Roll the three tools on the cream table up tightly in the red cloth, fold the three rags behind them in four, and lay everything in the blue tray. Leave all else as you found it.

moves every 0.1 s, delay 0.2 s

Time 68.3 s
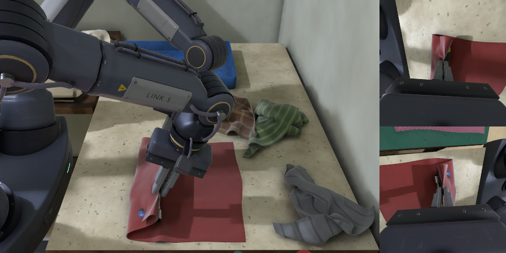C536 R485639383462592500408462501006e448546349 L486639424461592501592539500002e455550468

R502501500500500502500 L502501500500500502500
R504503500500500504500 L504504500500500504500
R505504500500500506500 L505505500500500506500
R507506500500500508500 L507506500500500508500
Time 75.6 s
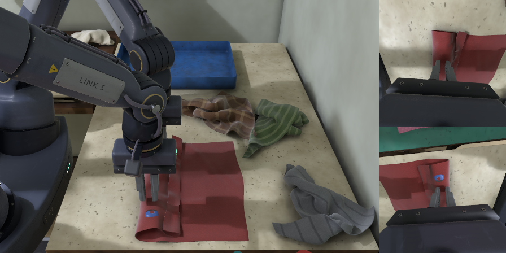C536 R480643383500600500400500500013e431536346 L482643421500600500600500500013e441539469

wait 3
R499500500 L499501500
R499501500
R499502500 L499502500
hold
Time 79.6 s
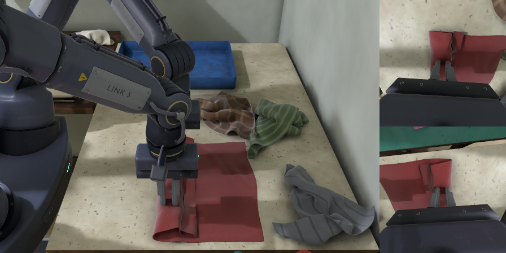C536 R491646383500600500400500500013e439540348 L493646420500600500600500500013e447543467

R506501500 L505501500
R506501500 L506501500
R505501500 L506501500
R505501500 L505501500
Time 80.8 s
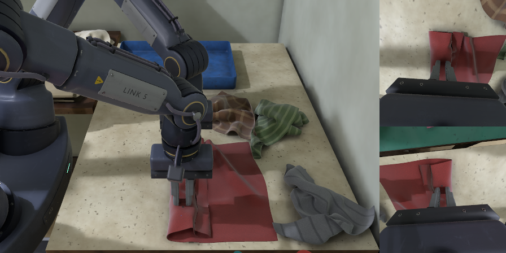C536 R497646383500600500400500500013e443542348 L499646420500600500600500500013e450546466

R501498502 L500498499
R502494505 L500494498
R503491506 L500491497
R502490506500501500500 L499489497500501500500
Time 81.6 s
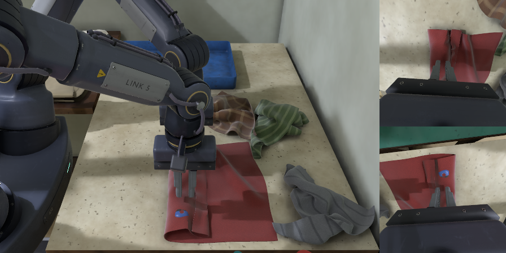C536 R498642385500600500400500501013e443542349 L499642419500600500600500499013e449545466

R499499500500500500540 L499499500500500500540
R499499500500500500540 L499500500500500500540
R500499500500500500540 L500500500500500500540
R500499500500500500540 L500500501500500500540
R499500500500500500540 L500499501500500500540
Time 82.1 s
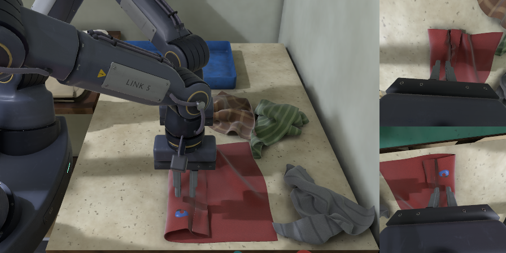C536 R499642385500600500400500501031e443542349 L499642419500600500600500499013e450545466

R499500500500500500540 L499499500500500500540
R499500500500500500538 L499499500500500500540
L499499500500500500540
R499499500 L499499500500500500540
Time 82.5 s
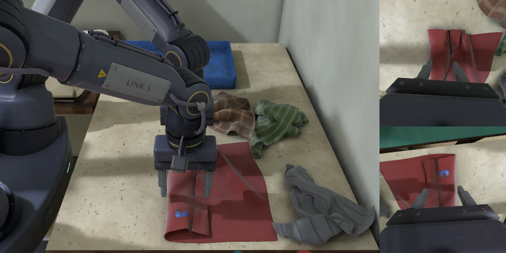C536 R499642385500600500400500501089e443542349 L499642419500600500600500499053e450545466

L499500500500500499540
L499500500500500499531
hold
hold
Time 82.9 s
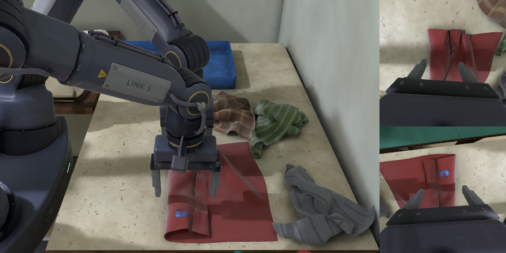C536 R499642385500600500400500501098e443542349 L499642419500600500600500499096e449545466

hold
R500499500
R501499500
R501499500 L500498500
R501499500 L500498500500499500500
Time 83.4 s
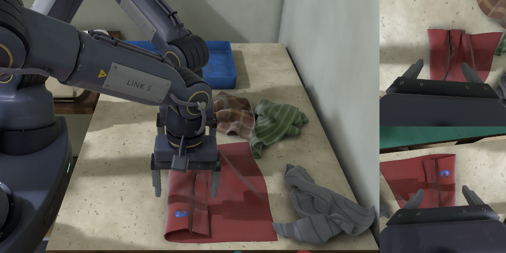C536 R499642385500600500400500501098e443542349 L499642419500600500600500499098e449545466

R501499500
R502500500500499499500 L500500500
R502501500 L500502500
R501504500 L499505500
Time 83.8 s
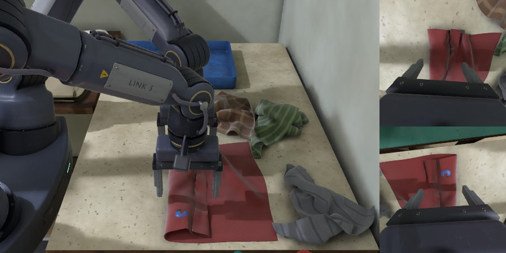C536 R500642385500600500400500501098e443542350 L499642419500600500600500500098e449545466

R500508500 L499508501
R499511500 L499511500
R499513500 L499513500
R499513500 L499513500
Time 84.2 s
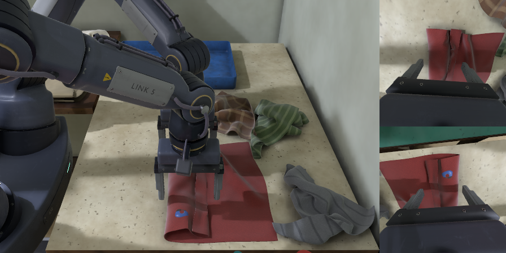C536 R500645385500600500400500500098e445543350 L500645419500600500600500500098e451546465

R499512500 L499512500
R499509501 L499510500
R499508500 L499508500
R499505500 L499505501
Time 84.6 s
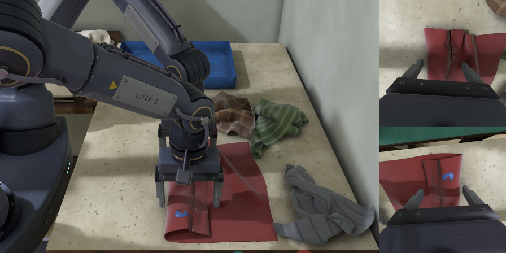C536 R500650385500600500400500500098e447545351 L500651419500600500600500500098e453548464

R499503500 L499503500
R499501501 L499501500
hold
hold
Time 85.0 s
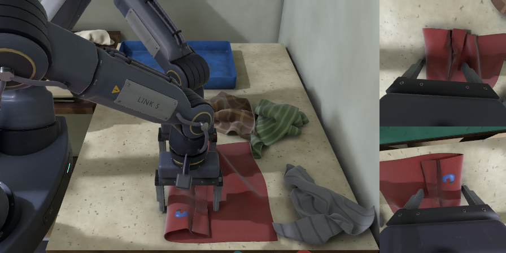C536 R500652385500600500400500500098e448545351 L499652419500600500600500500098e454548464

R499499500499500500494 L500499500500500500494
R498499500
R497500500
R496500500
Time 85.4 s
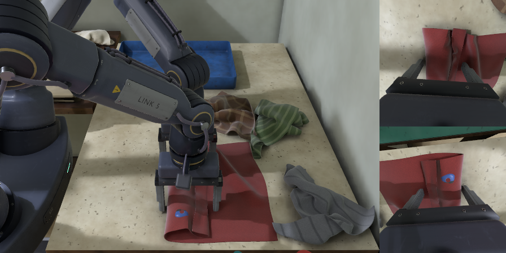C536 R500652385500600499400500500098e448545351 L500652419500600500600500500098e454548464

R495499500 L499500501500500500494
R495499500500500500494
R496499500 L499500501500500500494
R496499501500501501494 L499499500
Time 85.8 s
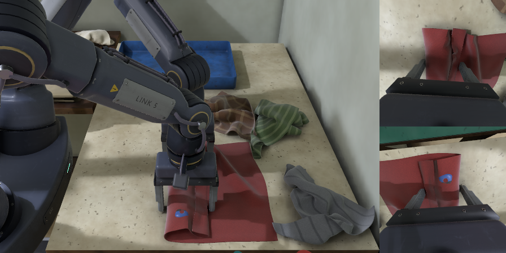C536 R498652385500600499400500500086e447545351 L500652419500600500600500500086e454548464

R496499501 L499499500500501500494
R497500500500500500494
R498500500 L500499500500500500494
R499499500500500500494
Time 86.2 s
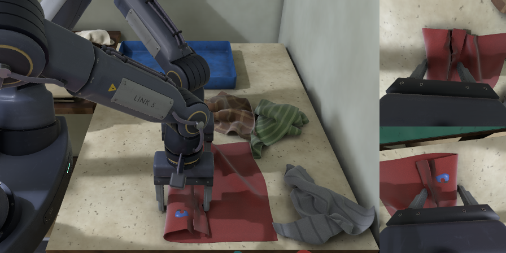C536 R497652385500600499400500501074e447544351 L500652419500600500600500499074e454548464

R499499500 L499500500500500500494
R499499500500500500494
L499499500500500499494
R499500500500500500494
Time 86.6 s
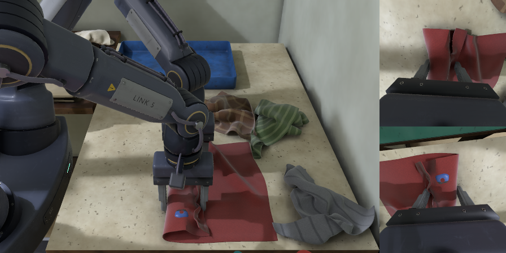C536 R497652385500600499400500501062e447544351 L500653419500600500600500499062e454549464

L499499500500500500494
R499500500500500500494
L499500500500500500494
R499499500500500500494
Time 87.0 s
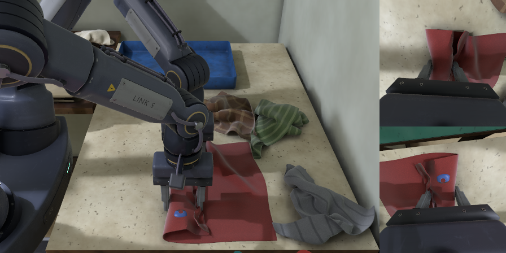C536 R497653385499600499400499501051e447544351 L500652419500600500600500499050e454548464

L499500501500500500494
R500499500500500500494
R499499500500500500494 L500499500500500500494
R499499500
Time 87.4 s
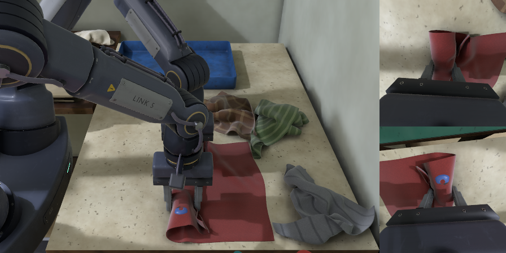C536 R497652385500600500400500500044e447544351 L499653419500600500600500499041e454548464

R499499500500501500494 L499499500
hold
R501499501500501500494 L497499499499500500494
L497499499
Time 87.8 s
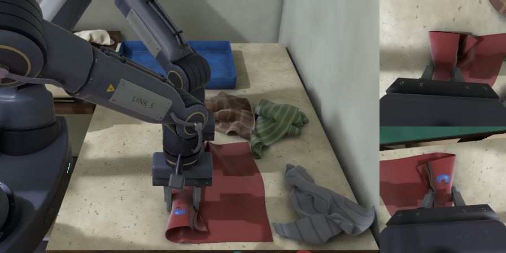C536 R497653385499600499400499500042e447544351 L500653419500600500600500499040e454549464

L497499499500500500500
hold
hold
L498499499
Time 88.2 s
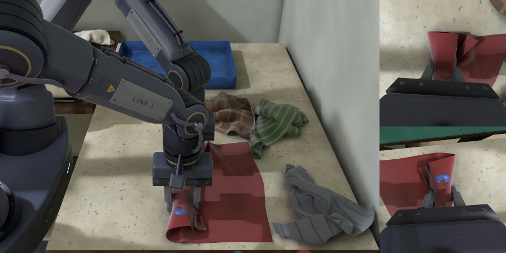C536 R497653385499600499400499500042e447544351 L500653419500600500600500499039e454549464

hold
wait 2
R500499501500501499504
hold
R500499501500501500500
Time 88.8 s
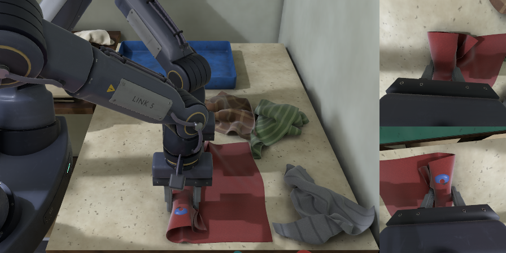C536 R497653385499600499400499500041e447544351 L500653419500600500600500499039e454549464

hold
hold
R500498501500501501500 L497498499500500501500
R499496501500501503500 L496497499500500502500
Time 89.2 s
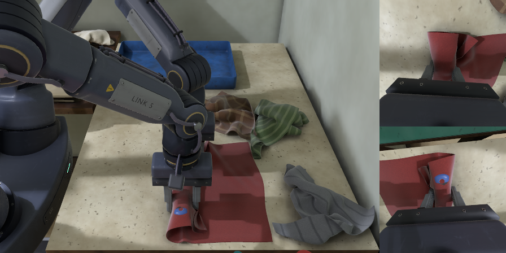C536 R497653385500600499400500500041e447544351 L500653419500600500600500499039e454549464

R498495502500501504500 L495495499500500504500
R496493501500501506500 L494494499500500505500
R496493501500501507500 L493493499500500507500
R495493501500501509500 L492494499499499508500
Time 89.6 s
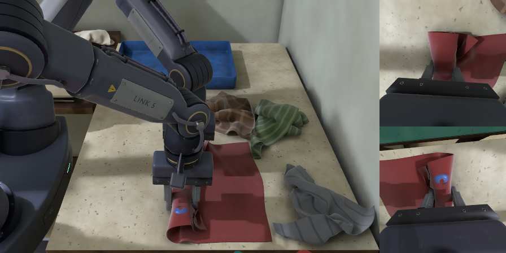C536 R496651385496600500400496500041e447545350 L499651420495600500600505499039e455549465

R494494501500501510504 L491495498499499510500
R493495501500501511500 L490495498500500511500
R493495501500501512500 L490495499500500512504
R493495501499501512500 L490496499500500512500
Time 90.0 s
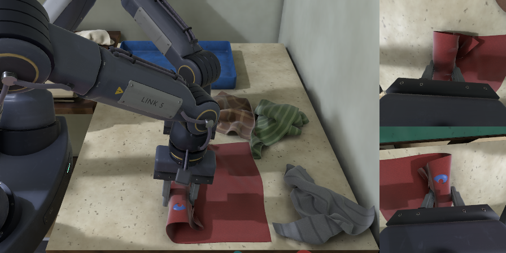C536 R494649385483599500401483500040e450547350 L497650420483599500599517499039e457552465

R492496501499502512500 L490496499500500512500
R492496501499502512500 L490496499500500512500
R492496501500501513500 L490496498500499512500
R492497501500501512500 L490497498500499512500
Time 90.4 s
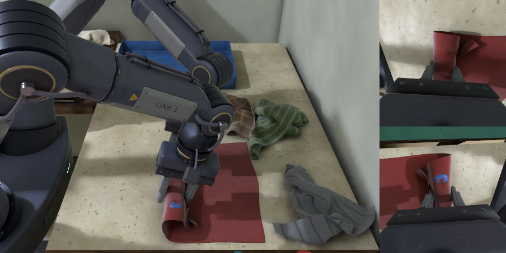C536 R491648385466594500406466500040e454551351 L493649420467594501594533499039e461556464

R492497501499501512500 L490497499500500512500
R492497501499501512500 L490497499500500511500
R492498501499501511500 L490498499500499511500
R491498501499501511500 L490498499500499511500
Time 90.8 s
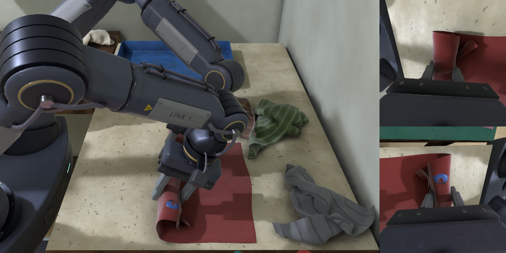C536 R488647385451587500413451499040e459555352 L490648420451587501587549498039e465561463

R492498501499501511500 L490498499500499511500
R492498501499501512500 L491498499500499511500
R492498500499501512500 L491498499500500511500
R492498500499501511500 L491498499500500510500
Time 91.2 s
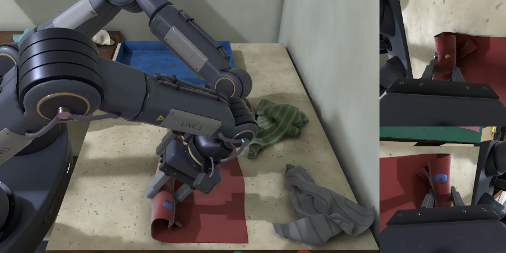C536 R484646385438579500421438500039e462560353 L486648420438578500578562499039e469566462

R491497500499500511500 L490498499500500510500
R492497501499500511504 L491498500500500510500
R493498501500500510500 L492498500500500510500
R495498501500501507500 L494498500501499507500
